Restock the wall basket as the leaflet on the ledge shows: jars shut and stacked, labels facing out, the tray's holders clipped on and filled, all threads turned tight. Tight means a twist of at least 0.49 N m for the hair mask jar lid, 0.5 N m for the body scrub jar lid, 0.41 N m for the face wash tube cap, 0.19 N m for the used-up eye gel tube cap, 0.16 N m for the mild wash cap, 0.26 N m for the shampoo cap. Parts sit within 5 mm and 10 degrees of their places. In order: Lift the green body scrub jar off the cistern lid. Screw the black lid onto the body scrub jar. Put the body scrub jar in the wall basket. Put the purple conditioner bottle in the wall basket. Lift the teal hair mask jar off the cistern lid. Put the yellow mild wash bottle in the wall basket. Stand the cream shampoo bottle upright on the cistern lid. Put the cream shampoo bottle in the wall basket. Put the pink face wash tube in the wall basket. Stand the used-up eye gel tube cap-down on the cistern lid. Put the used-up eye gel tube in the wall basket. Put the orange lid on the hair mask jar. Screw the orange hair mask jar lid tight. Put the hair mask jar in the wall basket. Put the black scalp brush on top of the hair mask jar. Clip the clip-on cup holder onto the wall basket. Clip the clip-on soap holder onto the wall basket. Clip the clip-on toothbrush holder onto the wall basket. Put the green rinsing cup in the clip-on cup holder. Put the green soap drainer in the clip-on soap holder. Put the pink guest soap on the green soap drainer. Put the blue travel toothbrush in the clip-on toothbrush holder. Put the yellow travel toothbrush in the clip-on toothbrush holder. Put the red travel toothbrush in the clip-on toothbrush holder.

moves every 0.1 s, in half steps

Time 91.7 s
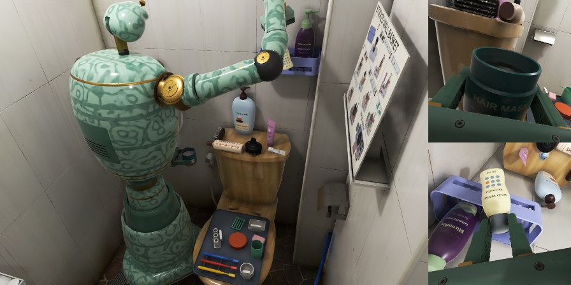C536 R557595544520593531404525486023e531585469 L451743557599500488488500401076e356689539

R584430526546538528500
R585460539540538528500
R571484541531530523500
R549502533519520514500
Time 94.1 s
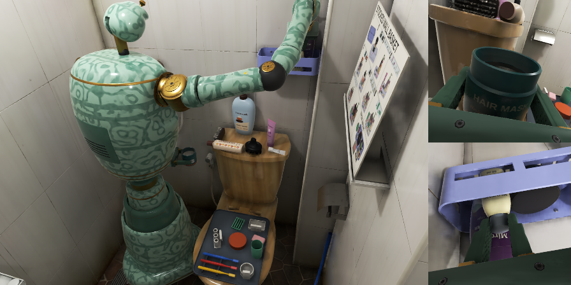C536 R576607554510583555402499519023e534595470 L451743557599500488488500401076e356689539

R501502498500500500510
R498502499500500500509
R498500499
hold
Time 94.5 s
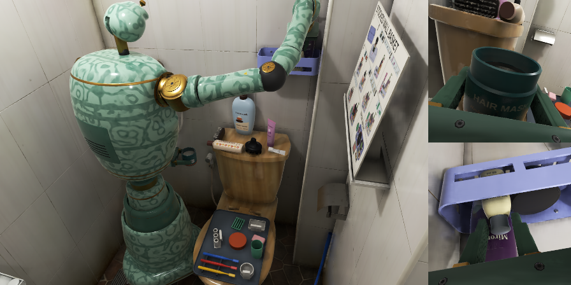C536 R576607554510583555402499519032e534595470 L451743557599500488488500401076e356689539

R498488493
R496474484
R492456471498498499500
R489442457497496497500e493476490
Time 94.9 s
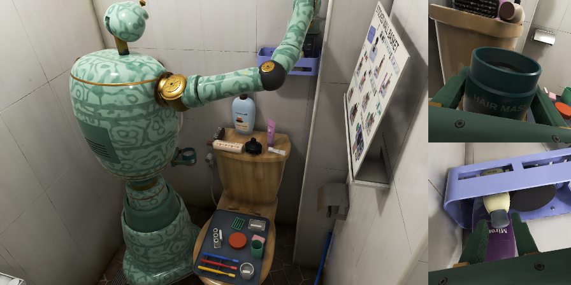C536 R575604552510583555402499519032e534594469 L451743557599500488488500401076e356689539

R478460452493482490500e492482479
R466502453486458477500
R457542461482442470537
R455564468482436470500
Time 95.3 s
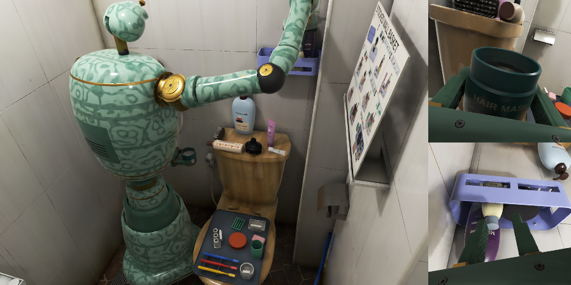C536 R570599542509586551401512498033e532595463 L451743557599500488488500401076e356689539

R449574475483434472500
R445576480483434472500
R442578483482432474500
R441578487482432476500
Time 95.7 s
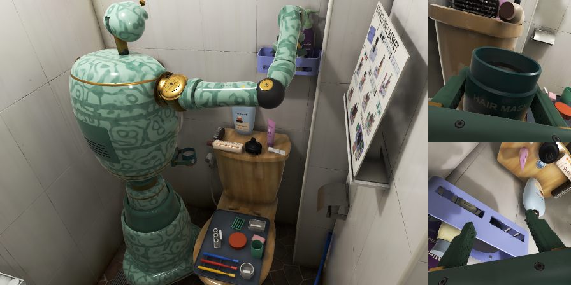C536 R558617537505591542422529445069e531603455 L451743557599500488488500401076e356689539

R441578489481432478500
R440576493481432480500
R439574495480432482500
R440572497480430484500
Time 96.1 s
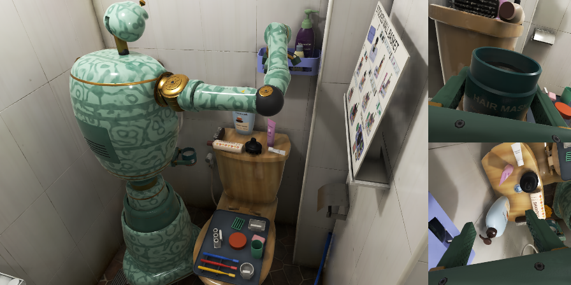C536 R545634535501595530464529411069e530607452 L451743557599500488488500401076e356689539

R440570499482430484500
R441568502481432486500
R443564502481432486500
R446562505481432488500
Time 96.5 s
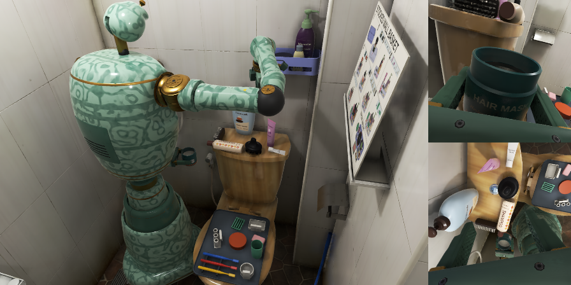C536 R534647535499598518509518402069e531608455 L451743557599500488488500401076e356689539

R448562508482432489500e517494536
R450560508482430491500
R452556509482430491500
R454556510480432490500
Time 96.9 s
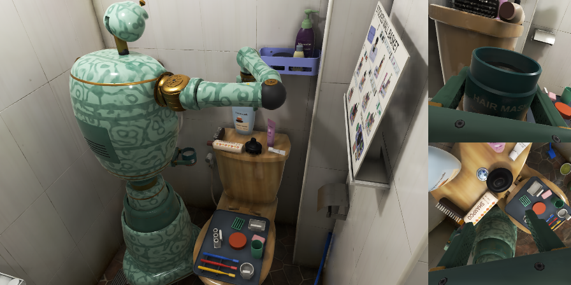C536 R522662537502600502563500423069e535607464 L451743557599500488488500401076e356689539

R455556512480432490500
R457556513481430493500
R459556513479430492500
R461554514479432492500
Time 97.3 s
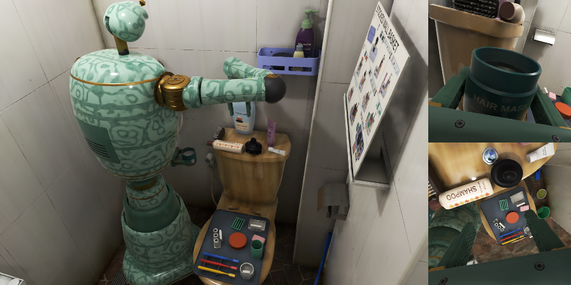C536 R513674539511599490593486466069e537610480 L451743557599500488488500401076e356689539

R463554514479432492500
R463554514477432491500
R465554515476434491500
R466552515473434492500
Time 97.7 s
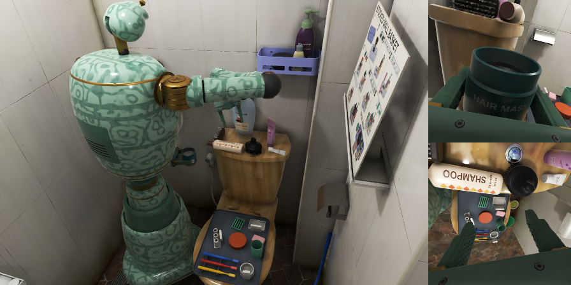C536 R505686543524595481596479518069e536616498 L451743557599500488488500401076e356689539

R466554515471434492500
R466554515471436492500
R464554517469436493500
R464554517465438492500
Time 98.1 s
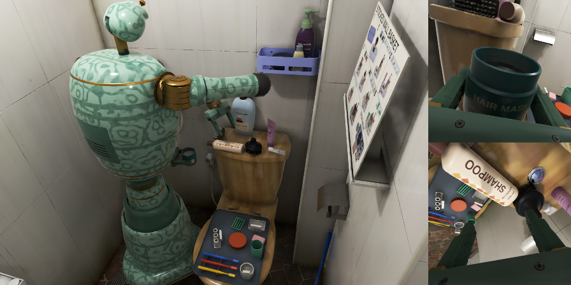C536 R499696546538589477578482560069e529625517 L451743557599500488488500401076e356689539

R466552515465440492500
R468550516465444492500
R473540513471454492500
R481528509479470494500
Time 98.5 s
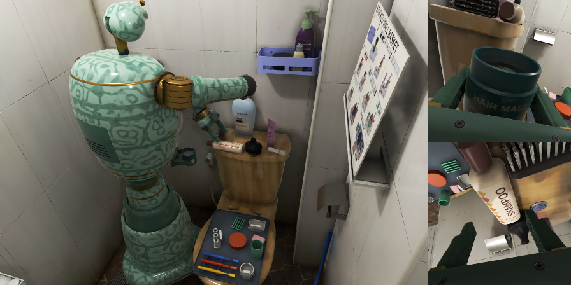C536 R492708549555580474544499590069e518633532 L451743557599500488488500401076e356689539

R490516505488484497500
R495506503496494501500
hold
hold
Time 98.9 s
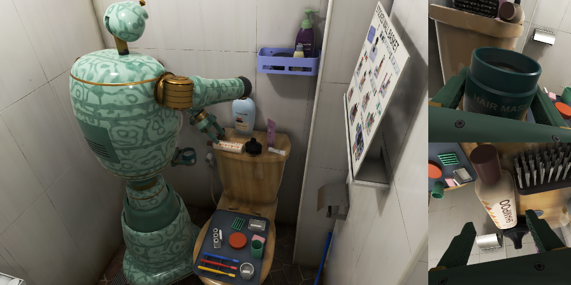C536 R490710550559577474534506594069e515636534 L451743557599500488488500401076e356689539

hold
R509510496
R521520493501500498500
R530528490
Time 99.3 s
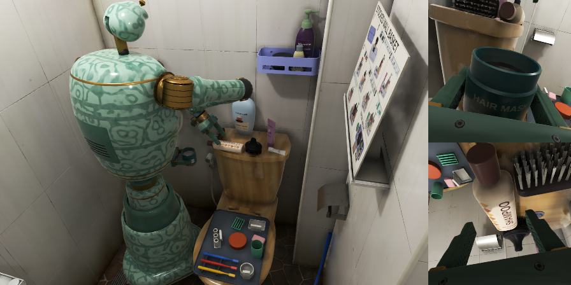C536 R492713550559576474534506594069e516637532 L451743557599500488488500401076e356689539

R530532490
R528532489
R524528490502498501500
R519524491
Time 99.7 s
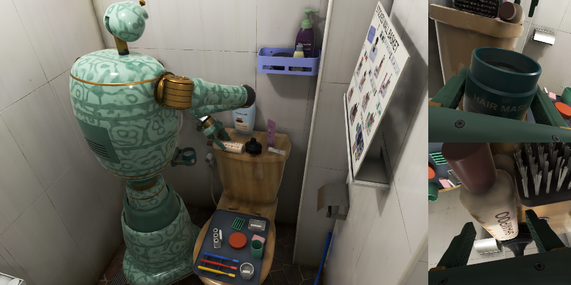C536 R497719548559576474534505594069e518642526 L451743557599500488488500401076e356689539

R514518494
R509508498
R502502499
hold
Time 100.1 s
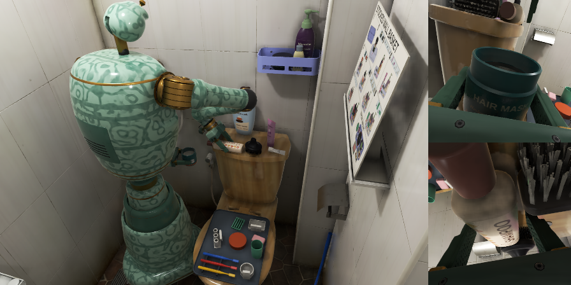C536 R500722547559577475534505594069e519644523 L451743557599500488488500401076e356689539

R499500498500500500460
R498500499500500500460
R500500500500500500460
R500498500500500500490
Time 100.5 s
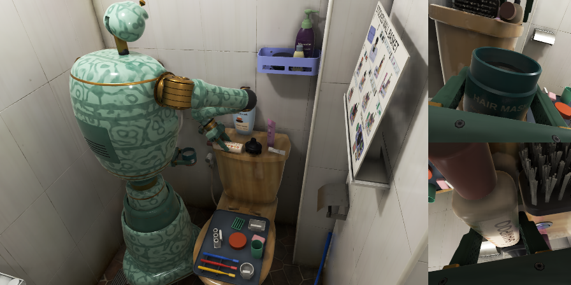C536 R500722547559577475534505594048e519644523 L451743557599500488488500401076e356689539

R500498500500500500490
R500498500500500500490
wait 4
R498480499
R498460499504504501500
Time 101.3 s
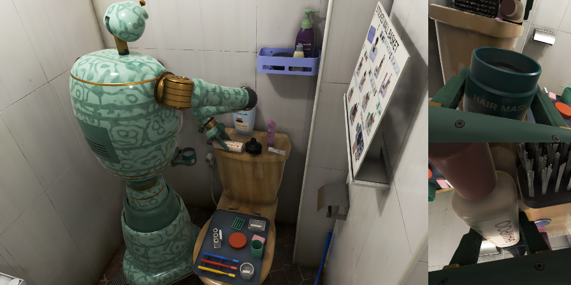C536 R500719547559577475534505594048e519643524 L451743557599500488488500401076e356689539

R498440499518514511500
R498430501531524522500
R500440506542532529500
R504460514547536532500
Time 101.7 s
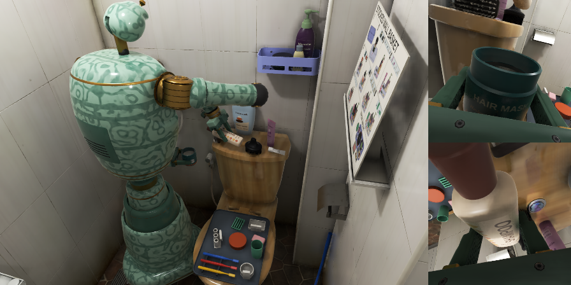C536 R500707548541590486552490585048e528634513 L451743557599500487487500401076e356689539

R507476521549540533500
R510486524547542530500
R511490526549544526500
R513490527551544525500
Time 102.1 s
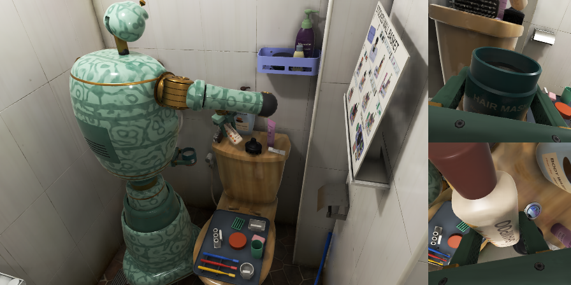C536 R502704553519598511578478558048e534633494 L451743557599500488488500401076e356689539

R513490527551542525500
R516490525554542524500
R518490526554542522500
R520492524554542522500
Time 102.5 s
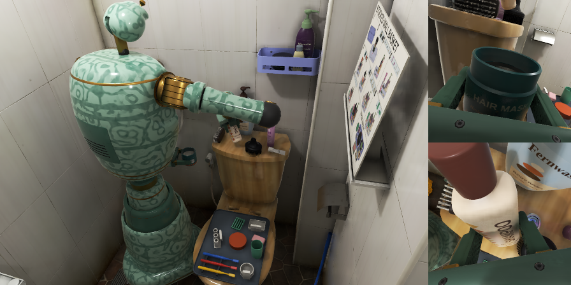C536 R505702559511590542595478522048e534634476 L451743557599500487487500401076e356689539

R520498524552544521500
R521502523550544521500
R522506519546544520500
R521508514543540517500
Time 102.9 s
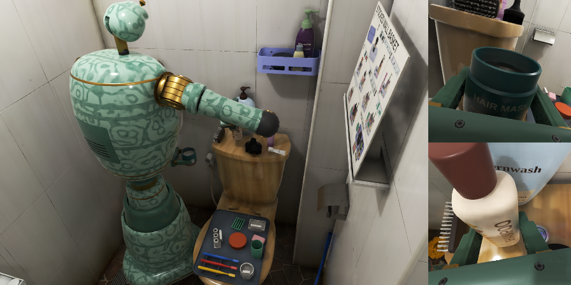C536 R509703563515575565599490488048e531637467 L451743557599500488488500401076e356689539

R514508508532532511500
R507504504521520506500
R504502501510510503500
hold
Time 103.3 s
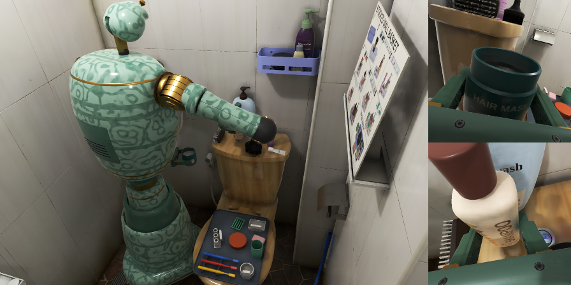C536 R511704565523564573596500471048e529641464 L451743557599500488488500401076e356689539

hold
hold
R498502499
R498506499
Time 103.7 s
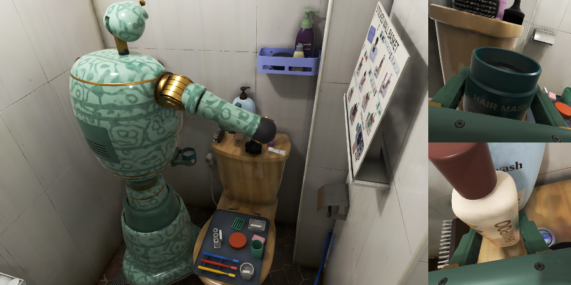C536 R511705565523564573596500471048e529641464 L451743557599500488488500401076e356689539

R498508499
R498510499
R498510499
R499510498
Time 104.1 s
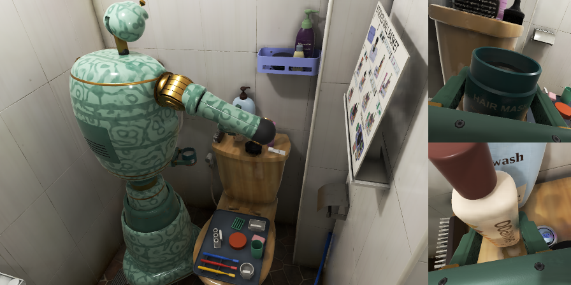C536 R511707565523564573596500471048e528643464 L451743557599500488488500401076e356689539

R501510498
R500510500
R498510499
R498510499
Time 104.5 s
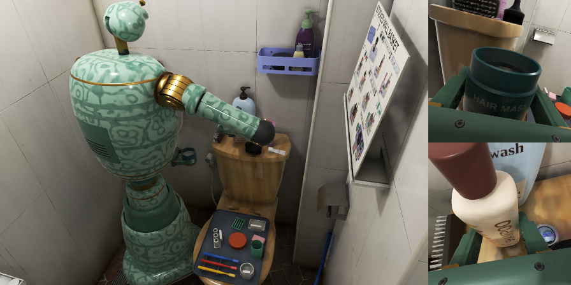C536 R511709565523564573596500471048e528644465 L451743557599500488488500401076e356689539

R500498500
R500498500
hold
hold
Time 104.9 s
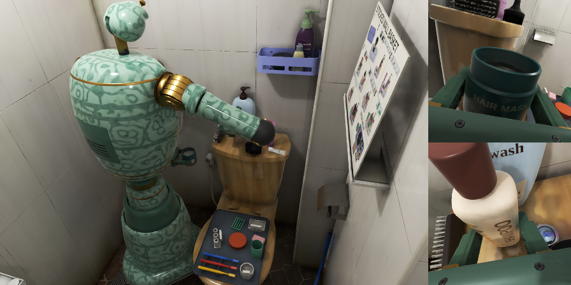C536 R511709565522564573596500471048e528644465 L451743557599500488488500401076e356689539

hold
hold
R500498500500500500510
R500498500502500501509
R499500498
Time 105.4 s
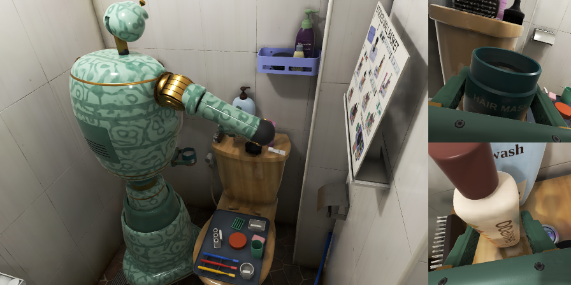C536 R511709565522564574596500471057e528644465 L451743557599500488488500401076e356689539

R496494486
R490486470
R485478452505504497500
R483474443512508493500
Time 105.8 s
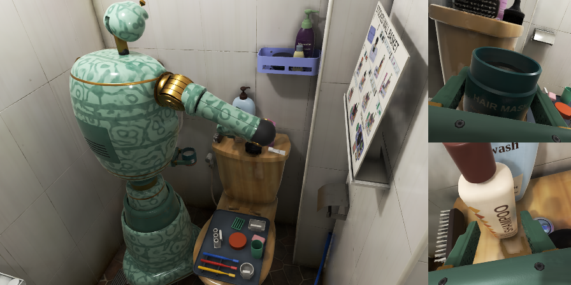C536 R509706559524563574595500470057e527641460 L451743557599500488488500401076e356689539

R486476456527520487500
R489478480543534481500
R484472499545546475500
R476462512536558475489
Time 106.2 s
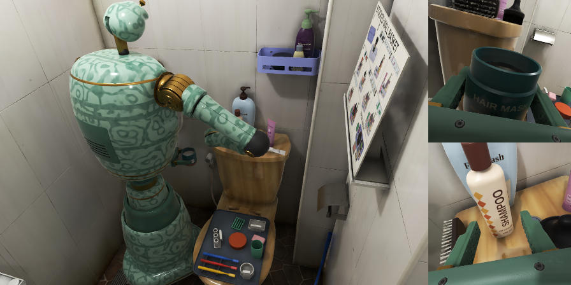C536 R507701553548539579586499449057e520651456 L451743557599500488488500401076e356689539

R473448521522568481500
R473436530510572493500
R475430528503574503500
R481428522500570508500
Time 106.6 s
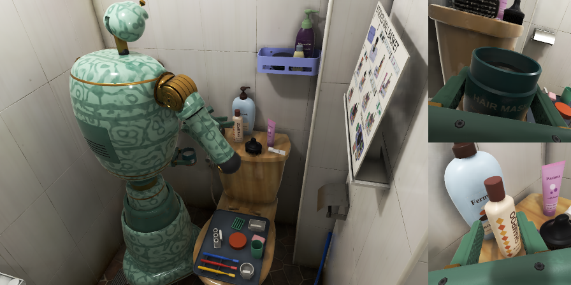C536 R502688559583528548550501414046e494680471 L451743557599500488488500401076e356689539

R485442515497556510500
R487462509497536510500
R493480504498520506500
hold
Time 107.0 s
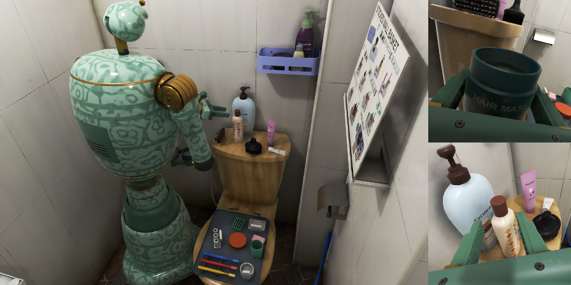C536 R499679561591534522523501403046e472689486 L451743557599500488488500401076e356689539

hold
R513502504
R527506508500502500500
R539510509500504500500
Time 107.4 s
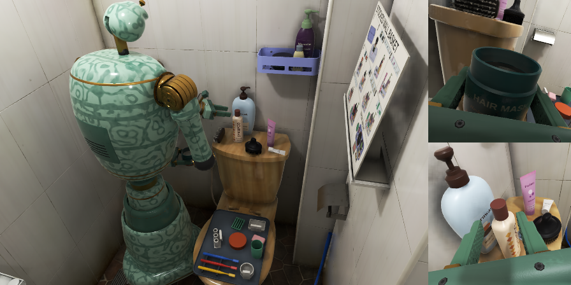C536 R501680562592534521522501402046e474688487 L451743557599500488488500401076e356689539

R541510508500504500500
R540510507
R537510509
R529510506
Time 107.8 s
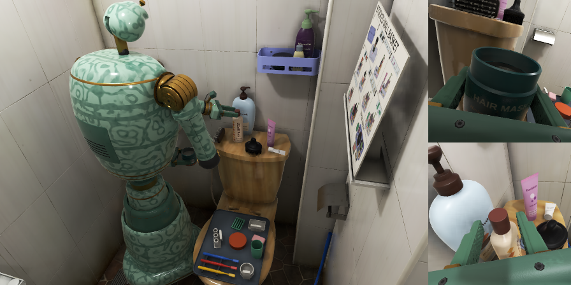C536 R511682564592534519520500402046e479687487 L451743557599500488488500401076e356689539

R522508504
R512504501
hold
hold
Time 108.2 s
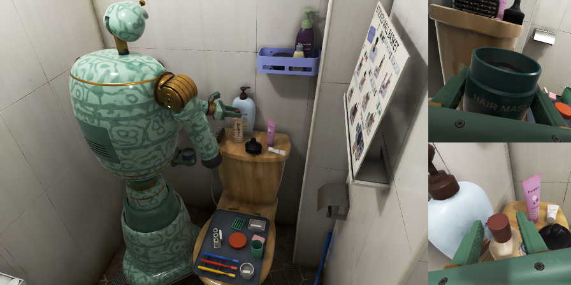C536 R514684564592534519520501402046e481687487 L451743557599500488488500401076e356689539

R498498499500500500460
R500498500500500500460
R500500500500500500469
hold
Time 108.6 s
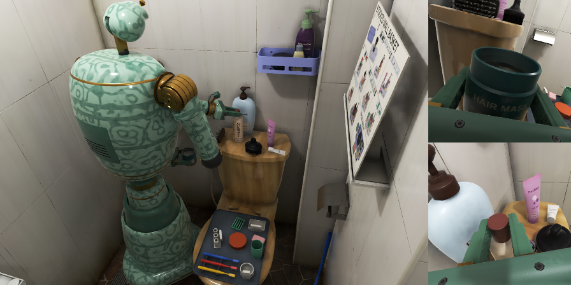C536 R514684564592534519520501402025e481687487 L451743557599500488488500401076e356689539

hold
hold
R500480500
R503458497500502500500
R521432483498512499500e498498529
